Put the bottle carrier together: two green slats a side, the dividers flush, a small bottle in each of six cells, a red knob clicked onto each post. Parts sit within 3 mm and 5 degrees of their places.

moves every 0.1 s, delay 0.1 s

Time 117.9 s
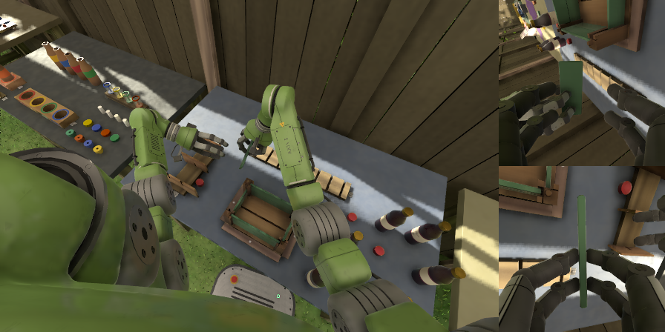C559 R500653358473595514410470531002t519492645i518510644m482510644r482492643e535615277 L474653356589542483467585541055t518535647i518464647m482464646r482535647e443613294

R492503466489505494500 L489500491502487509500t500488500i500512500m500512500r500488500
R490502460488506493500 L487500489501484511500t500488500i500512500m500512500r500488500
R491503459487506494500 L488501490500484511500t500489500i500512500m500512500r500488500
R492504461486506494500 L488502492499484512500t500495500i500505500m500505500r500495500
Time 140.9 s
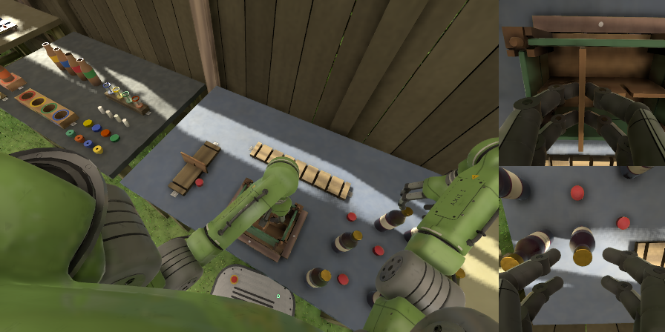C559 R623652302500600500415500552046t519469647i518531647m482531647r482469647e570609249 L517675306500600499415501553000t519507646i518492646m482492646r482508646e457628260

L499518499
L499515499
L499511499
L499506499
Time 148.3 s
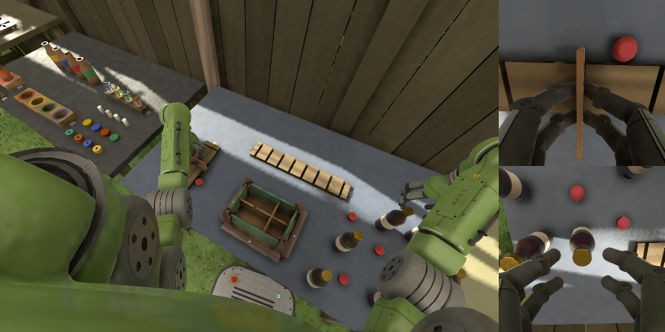C559 R623651301500600500415500552046t519469647i518531647m482531647r482469647e571609248 L442686369500600500448500414000t519506646i518490646m482491646r482507646e451623292

L501476499500501500500
L503464498500502500500t500478487
Re501499501 L511458496500505500500e503491500
L523456493500510500500e507490498
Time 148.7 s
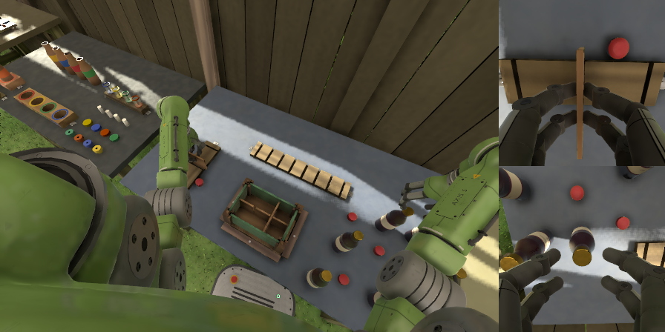C559 R623651301500600500415500552046t519469647i518531647m482531647r482469647e571609248 L443675369500600500447500415000t519506646i518490646m482491646r482507646e451620292

L535464490500514500500e511491497
L543475488500518500500
L547488486499520499500
L547492485499520499500
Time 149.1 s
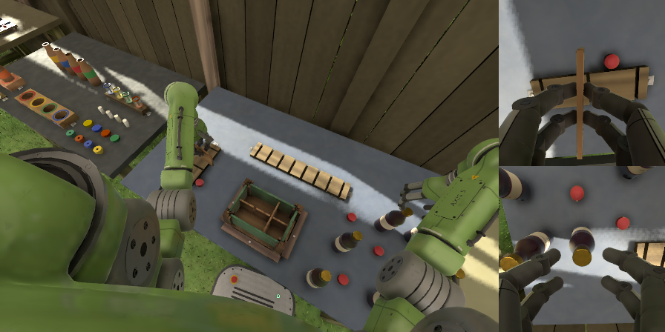C559 R623653301500600500415500552046t519469647i518531647m482531647r482469647e570609248 L455664365499600501433500426000t519506646i518490646m482491646r482507646e455618289

L545493482499520499500
L542493479500521499500
L539493476500520499500
L536494473499520500500
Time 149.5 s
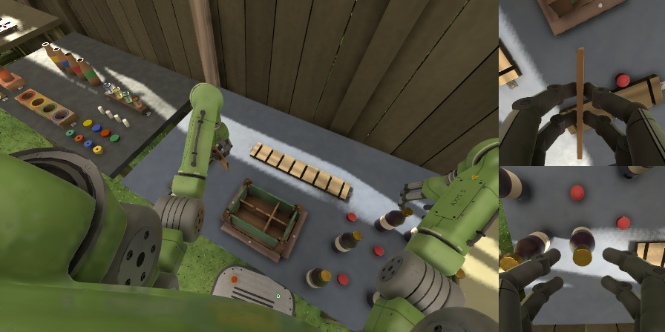C559 R623653301500600500415500552046t519469647i518531647m482531647r482469647e570609248 L473661358500600501414501448000t519506646i518490646m482491646r482507646e459618284

L533494470499520500500
L531494468499520499500
L529493465499520499500
L525493462500520499500
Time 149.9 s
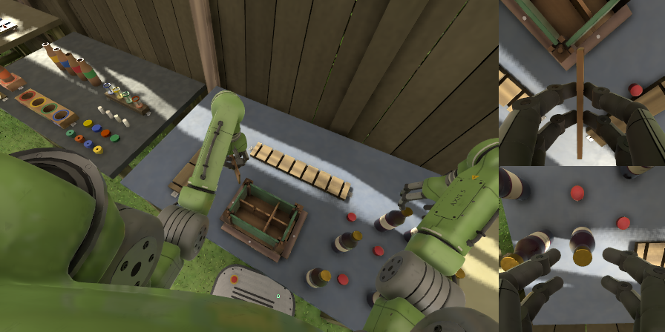C559 R623653302500600500415500552046t519469647i518531647m482531647r482469647e570609249 L489658344500600500403500478000t519506646i518490646m482491646r482507646e461617274

L523494458500520499500
L521494455499520500500e493501476
L519494455499520500500
L519494456499520500500
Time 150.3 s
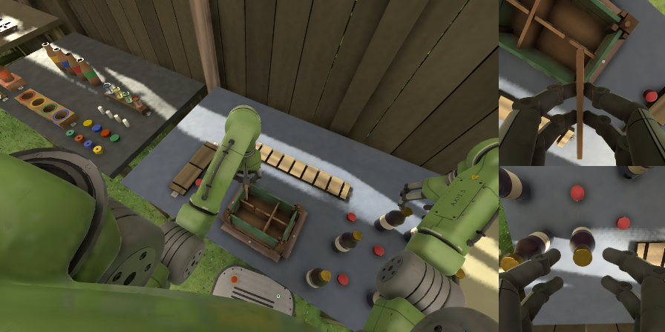C559 R623652302500600500415500552046t519469647i518531647m482531647r482469647e570609249 L498655327500600501400500506000t519506646i518490646m482491646r482507646e458617264

L515500464499516500500
L509509477499510499500
L503512489
L500507496499501500500
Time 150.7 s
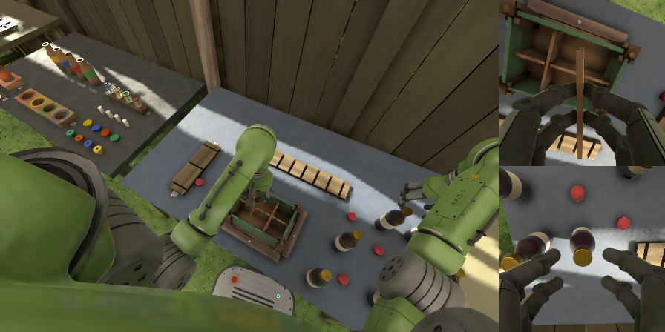C559 R623652302500600500415500552046t519469647i518531647m482531647r482469647e570609249 L503656315501600501403501526000t519506646i518490646m482491646r482507646e455618259

L500501499499500500500
hold
L499499499
hold
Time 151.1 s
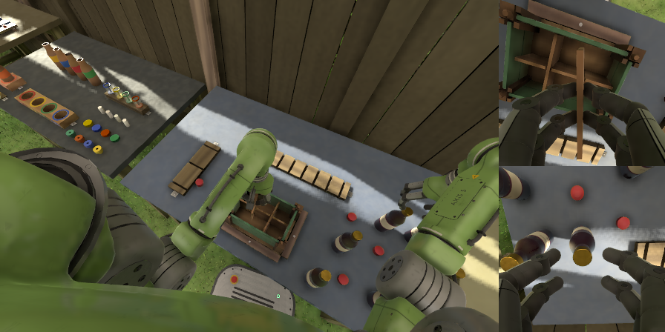C559 R623652302500600500415500552046t519469647i518531647m482531647r482469647e570609249 L503657315501600500403501526000t519506646i518490646m482491646r482507646e455618259

hold
L498500499
hold
hold
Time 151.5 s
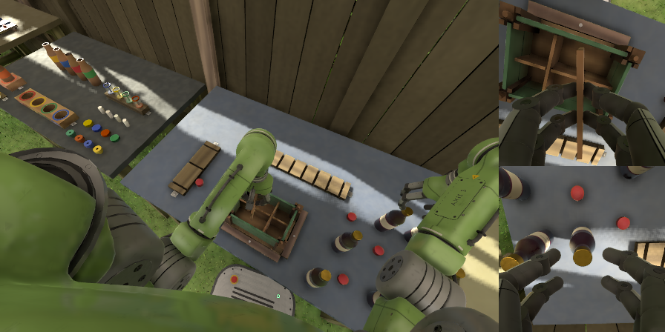C559 R623652302500600500415500552046t519469647i518531647m482531647r482469647e570609249 L503657314501600499403501526000t519506646i518490646m482491646r482507646e455618259

hold
R499505499 L499506499500501499500
R498512499 L498514499500502498500
R498523499 L498517499
R498531499 L498515500500502499500e498505497
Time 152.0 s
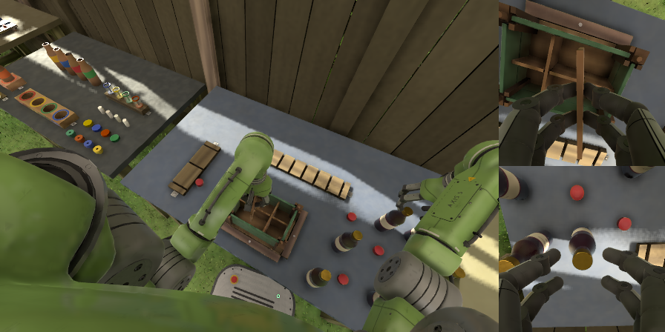C559 R622657302500600500415500552046t519469647i518531647m482531647r482469647e570612248 L503662314502600499404502527000t519506646i518490646m482491646r482507646e454621258

R498534499501500499500e498512498 L499511500500508500500e499504499
R499533499 L499508499500515500500
R499528499 L500506499501519500500
R499523498t500504500i500497500m500497500r500503500 L499507499500518500500
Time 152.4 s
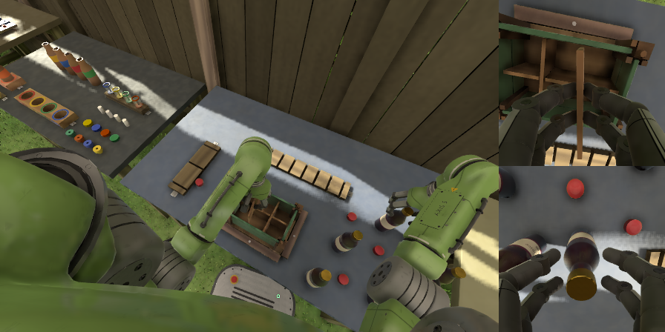C559 R622671302500600500415500552046t519469647i518531647m482531647r482469647e568617247 L503665314502600499410502544000t519506646i518490646m482491646r482507646e454623258

R499517499t500506500i500494500m500495500r500505500e499513500 L499510499500512500500e501502501
R499512500m500495500r500505500 L499514499
R499506499t500506500i500494500m500495500r500506500 L499518499
Rt500501500i500494500m500495500r500506500 L499519500
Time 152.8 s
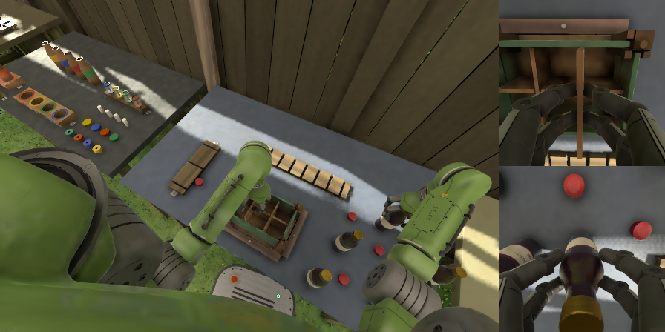C559 R622675302500600500415500552036t519475647i518526647m482526647r482474647e568620247 L503670314502600498416502553000t519506646i518490646m482491646r482507646e453624258

Ri500499500m500495500r500506500 L499520499
Rt500506498i500492498m500493498r500507498 L499520499
Rt500517494i500479492m500480493r500520492 L499519499
Rt500520493i500474490m500475490r500525490 L499518499
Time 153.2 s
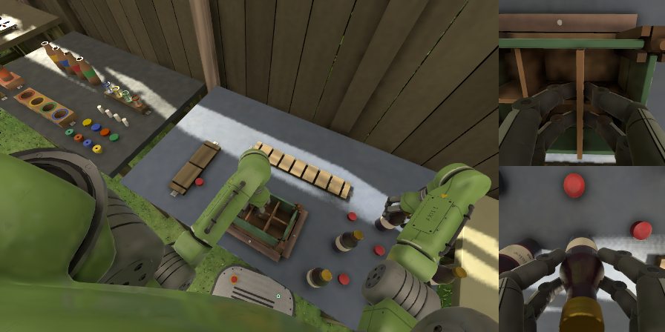C559 R622676301500600500415500552032t519476647i518524647m482524647r482476647e568620246 L503679314502600498415502553000t519506646i518490646m482491646r482507646e453628257

L499515499
Ri500474490r500524490 L499511499
Rm500475490r500525490 L499506499
Rt499518493i500473489m500474490
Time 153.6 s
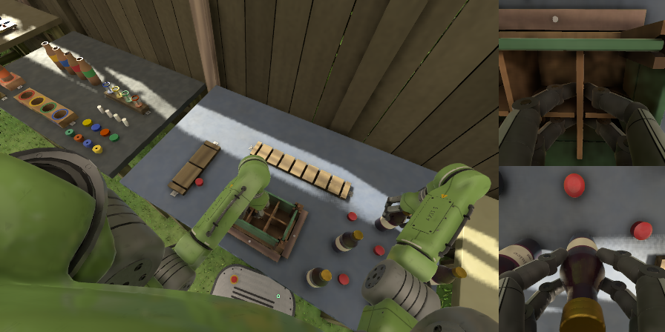C559 R622676301500600500415500552030t519478646i518524646m482523646r482477646e568620247 L503683314502600499415502553000t519506646i518491646m482491646r482507646e452630256

Rr500526490
Rt499519493i500472489m500473489r500526489
R499497500t499520492i500471488m500472488r500527488 Lt500484492i500526486m500525486r500477488
R499491500r500528488 L499501499t500494497i500509496m500509496r500492496
R498482501t499522491i500469486m500470487r500530487 Lt500501500i500499500m500499500r500501500
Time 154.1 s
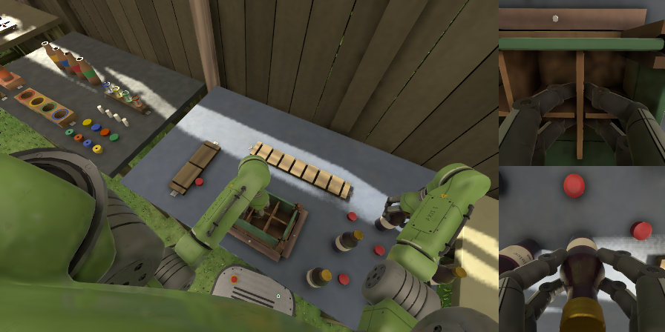C559 R622675302500600500415500552030t519478646i518524646m482523646r482478646e568620247 L503683315502600499415502553000t519506646i518490646m482491646r482507646e452630257

R491472504t499524490i500466484m500467485r500532485 L499501499t500501500i500499500m500499500r500501500
R480467509 Lt500502500i500499500m500499500r500501500
R466472517t499523490 Lt500502500i500498500m500498500r500502500
R454481523i500467485 L499498499t500507500i500495500m500495500r500505500
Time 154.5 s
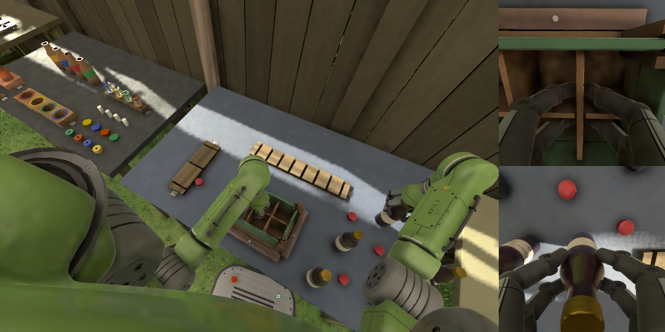C559 R615664306501600501415500552029t520478646i518523646m482523646r482478646e565616247 L503684314502600499415502553005t519509647i518488647m482488647r482509646e452630256

R447486526 L499492499t500508500i500493500m500493500r500508500
R446486525 L499483500t500503500i500498500m500498500r500503500
R446486523 L498470500t500505500i500495500m500494500r500506500
R445487521 L497460503t500509500i500491500m500490500r500510500
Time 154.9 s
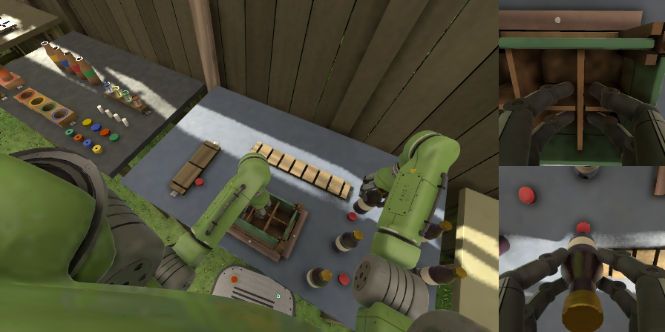C559 R594659316501600500415501552029t520479646i518523646m482523646r482478646e559615249 L503677314502600499415503553016t519515647i518483646m482484646r482515646e453627256

R444487518 L491460517t500514500i500487500m500487500r500514500
R444486516 L484466532i500491500e514488520
R444486514 L479472541i500495500m500495500e514486525
R443487512 L478475544
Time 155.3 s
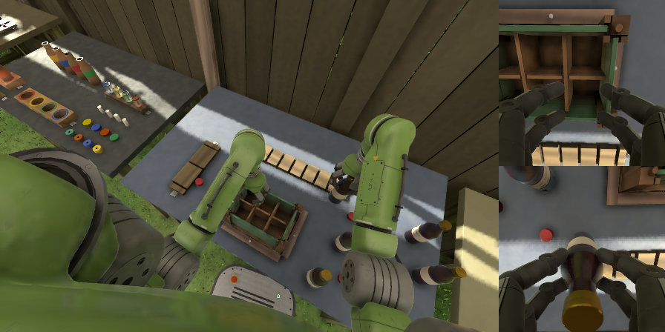C559 R571655324501600500415501552029t520479646i518523646m482523646r482478646e554614252 L498663326502600498415503553041t519529647i518472647m482471647r482528646e457622264

R443487509 L476476543
R442487506 L474476541501500501500
R442485504 L472474540
R442486502 L469475537
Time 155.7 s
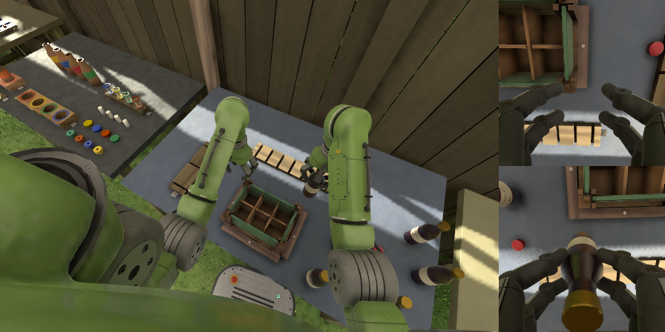C559 R548651328501600500415501552029t520479646i518523646m482523646r482478646e547613254 L488655343502600498415503553042t519529647i518471647m482471647r482529646e461616276

R442486499 L466474535
R442487497 L464474533
R443487495 L462474529501500501500
R443487493 L460474526
